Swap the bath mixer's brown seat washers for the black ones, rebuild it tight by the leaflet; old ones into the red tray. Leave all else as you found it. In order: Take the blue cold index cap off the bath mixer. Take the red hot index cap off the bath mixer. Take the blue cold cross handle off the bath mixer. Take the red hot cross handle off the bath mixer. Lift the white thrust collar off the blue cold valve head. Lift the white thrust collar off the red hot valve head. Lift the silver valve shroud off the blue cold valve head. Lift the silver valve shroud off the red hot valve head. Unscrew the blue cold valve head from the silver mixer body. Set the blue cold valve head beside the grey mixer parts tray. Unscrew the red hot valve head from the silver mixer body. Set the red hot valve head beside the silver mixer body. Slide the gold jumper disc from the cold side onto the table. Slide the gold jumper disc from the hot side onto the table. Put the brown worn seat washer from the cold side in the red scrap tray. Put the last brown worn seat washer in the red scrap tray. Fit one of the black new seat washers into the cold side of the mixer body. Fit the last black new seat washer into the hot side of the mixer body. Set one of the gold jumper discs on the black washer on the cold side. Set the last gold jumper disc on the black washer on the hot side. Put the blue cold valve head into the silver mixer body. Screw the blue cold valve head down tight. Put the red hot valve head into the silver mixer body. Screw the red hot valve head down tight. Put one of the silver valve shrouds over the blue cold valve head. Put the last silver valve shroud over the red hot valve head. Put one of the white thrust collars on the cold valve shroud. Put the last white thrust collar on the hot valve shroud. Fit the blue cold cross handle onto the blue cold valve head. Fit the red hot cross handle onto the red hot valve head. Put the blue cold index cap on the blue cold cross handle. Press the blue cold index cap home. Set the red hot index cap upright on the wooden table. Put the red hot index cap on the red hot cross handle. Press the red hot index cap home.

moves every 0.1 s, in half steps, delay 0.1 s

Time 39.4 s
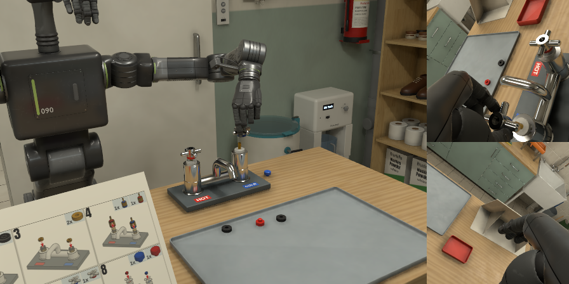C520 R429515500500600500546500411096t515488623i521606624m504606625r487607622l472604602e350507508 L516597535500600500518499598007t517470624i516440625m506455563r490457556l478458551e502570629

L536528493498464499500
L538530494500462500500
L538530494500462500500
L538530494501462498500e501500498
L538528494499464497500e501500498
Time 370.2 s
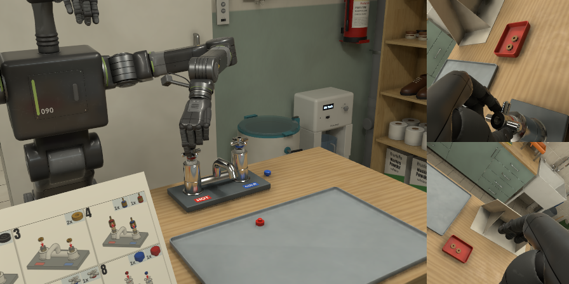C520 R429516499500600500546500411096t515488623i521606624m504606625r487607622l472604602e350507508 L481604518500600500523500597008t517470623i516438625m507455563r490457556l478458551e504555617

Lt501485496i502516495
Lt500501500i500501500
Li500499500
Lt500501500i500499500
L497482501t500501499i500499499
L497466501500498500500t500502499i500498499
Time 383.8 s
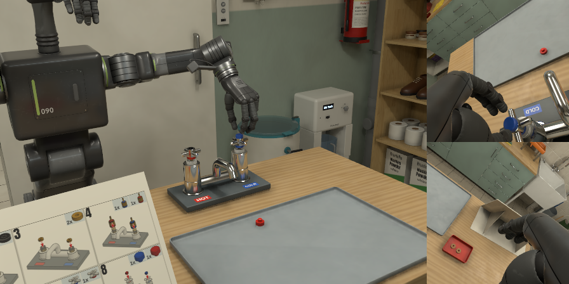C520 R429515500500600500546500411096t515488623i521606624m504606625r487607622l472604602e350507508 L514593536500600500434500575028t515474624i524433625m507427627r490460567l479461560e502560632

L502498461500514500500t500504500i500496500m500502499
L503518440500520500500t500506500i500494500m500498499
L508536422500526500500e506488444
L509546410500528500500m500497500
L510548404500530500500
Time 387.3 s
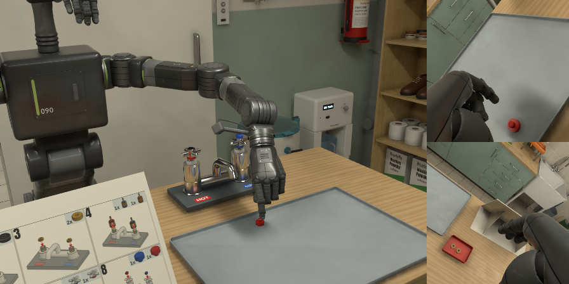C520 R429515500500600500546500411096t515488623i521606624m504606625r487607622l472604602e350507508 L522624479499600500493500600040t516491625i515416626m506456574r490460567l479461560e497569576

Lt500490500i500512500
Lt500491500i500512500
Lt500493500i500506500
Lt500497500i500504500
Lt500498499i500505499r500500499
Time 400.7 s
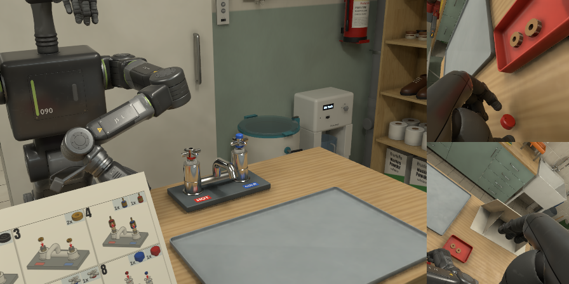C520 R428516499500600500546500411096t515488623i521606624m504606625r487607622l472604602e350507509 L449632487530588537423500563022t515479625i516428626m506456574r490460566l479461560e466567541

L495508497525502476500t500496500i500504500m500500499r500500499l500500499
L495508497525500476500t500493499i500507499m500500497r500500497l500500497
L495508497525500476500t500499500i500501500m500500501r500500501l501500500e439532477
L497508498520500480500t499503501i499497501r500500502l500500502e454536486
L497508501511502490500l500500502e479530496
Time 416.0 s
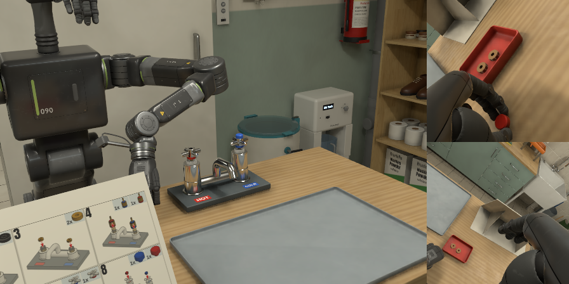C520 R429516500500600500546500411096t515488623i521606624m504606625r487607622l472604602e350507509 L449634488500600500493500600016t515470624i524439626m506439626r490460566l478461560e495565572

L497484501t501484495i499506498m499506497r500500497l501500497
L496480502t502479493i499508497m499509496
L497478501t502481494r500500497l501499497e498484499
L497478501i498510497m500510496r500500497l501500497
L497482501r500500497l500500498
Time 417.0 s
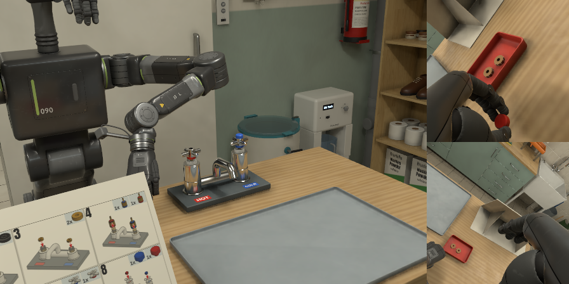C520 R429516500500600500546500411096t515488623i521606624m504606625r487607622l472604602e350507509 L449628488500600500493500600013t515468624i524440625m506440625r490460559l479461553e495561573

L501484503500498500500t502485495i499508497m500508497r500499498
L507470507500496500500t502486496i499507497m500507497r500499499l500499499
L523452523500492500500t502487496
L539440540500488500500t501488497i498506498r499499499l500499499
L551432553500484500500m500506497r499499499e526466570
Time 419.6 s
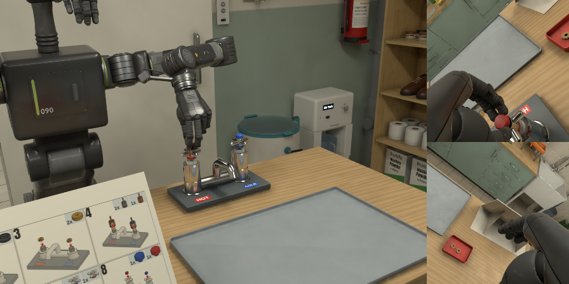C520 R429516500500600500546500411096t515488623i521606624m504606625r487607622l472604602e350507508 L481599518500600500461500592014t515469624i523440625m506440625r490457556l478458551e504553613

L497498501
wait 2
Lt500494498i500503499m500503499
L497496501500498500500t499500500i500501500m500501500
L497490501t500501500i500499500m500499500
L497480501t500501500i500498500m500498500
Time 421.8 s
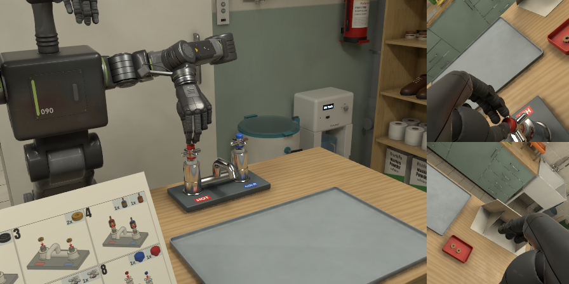C520 R429516500500600500546500411096t515488623i521606624m504606625r487607622l472604602e350507508 L481595518499600500461500592003t515461624i524443625m506444624r490459566l479461559e503551613

L497510501t501494498i499503499m499503499r500500497l500500498
L497512501t501491497i499505498m499504498l501500497
L499512502r500500497l501499497
L499512502r500500497
L499516502i500502500l500500498
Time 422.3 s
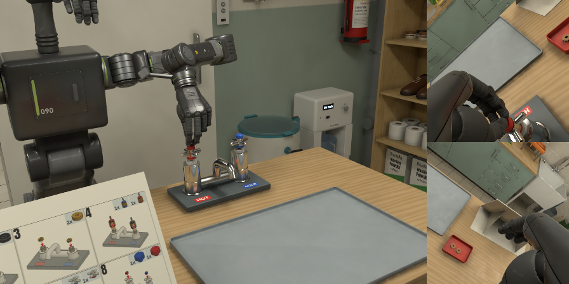C520 R428515500500600500546500411096t515488623i521606624m504606625r487607622l472604602e350507508 L481596518499600500461500592000t516456622i523446624m506447623r490460562l479461556e503552613

Lt500498499i500501500r500500497l500500498
Lt500497499i500502500l500500498
Lt500500501i500501500m500500501r500499498l500499498
hold
Lt500498499i499502499m500501500r500499499l500499499
L500510500t500499499i499501499m501500500r500499500l500499500
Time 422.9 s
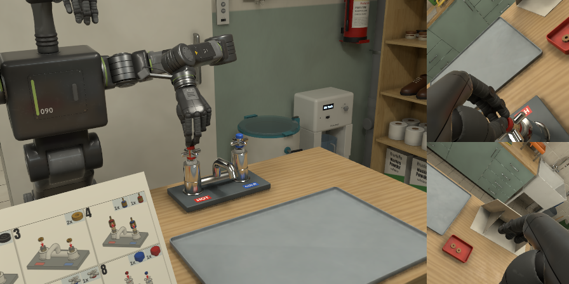C520 R428515500500600500546500411096t515488623i521606624m504606625r487607622l472604602e350507509 L481596518500600499461501592000t516455622i524445625m506448623r490459558l479460553e503553613

L500502500t499503501i500499500m501498501r500500502l500500502
L499490502t499511502i501494501m500492502r500501506l500501503
L499478502501500498500t499518502i501488501m500485502r500500505l501502506
L497466501t499512502i500495501m500493501r500500504
L496462502498498499500t500510501i500493500m500492500l500501504
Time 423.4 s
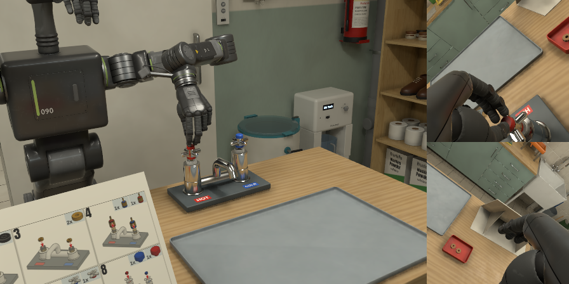C520 R429516500500600500546500411096t515488623i521606624m504606625r487607622l472604602e350507509 L481595518500600500461500592011t515465624i524439625m506439625r490459563l478460556e503552613

L503456509500496500500t500510500i500491500m500490500r500500502
L516442520500496500500t500514500i500485500m500485500r500501501
L532438538500496500500t500516500i500484500m500484500r500501501
L549448556500496500500e497506563
L560458568500496500500e495516573
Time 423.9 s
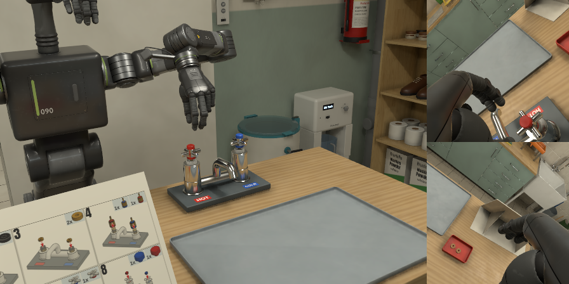C520 R429515499500600500546500411096t515488623i521606624m504606625r487607622l472604602e350507509 L485583522500600500458500591048t515484625i524421626m506421625r490460566l478461560e503550617

L565464576501496498500e493524577
L567468577501496498500
L566466574
L562468569500498500500
L559470567502496501500
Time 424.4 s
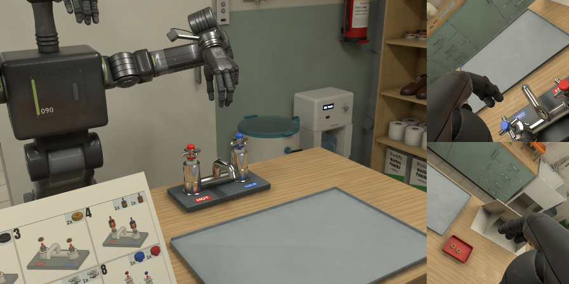C520 R429515500500600500546500411096t515488623i521606624m504606625r487607622l472604602e350507508 L502574541500600499455501590060t515490625i524416625m506416625r490460566l478461560e500556635

L549476556
L532482538
L517488521
hold
hold
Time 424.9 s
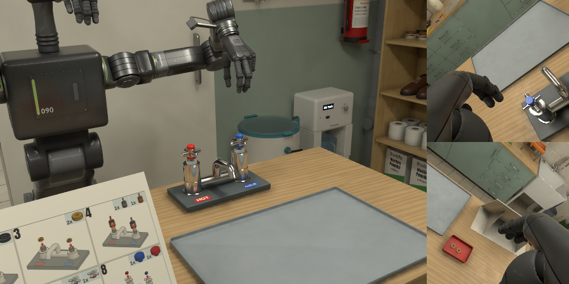C520 R429515500500600500546500411096t515488623i521606624m504606625r487607622l472604602e350507508 L513569554499600500454500589060t515490625i524416625m506416625r490460566l478461560e498560642

L498498499
hold
hold
hold
hold
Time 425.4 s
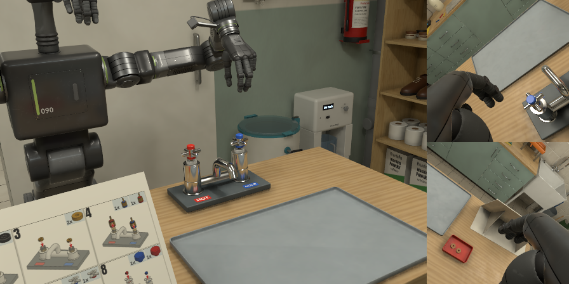C520 R429515500500600500546500411096t515488623i521606624m504606625r487607622l472604602e350507508 L513569554500600500454500589060t515490625i524416625m506416625r490460566l478461560e498560642

hold
hold
hold
hold
hold
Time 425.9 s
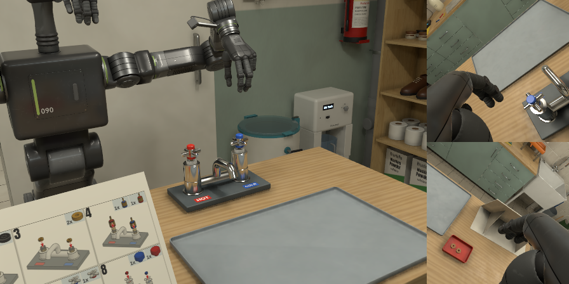C520 R429515500500600500546500411096t515488623i521606624m504606625r487607622l472604602e350507508 L513569554500600500454500589060t515490625i524416625m506416625r490460566l478461560e498560642

done
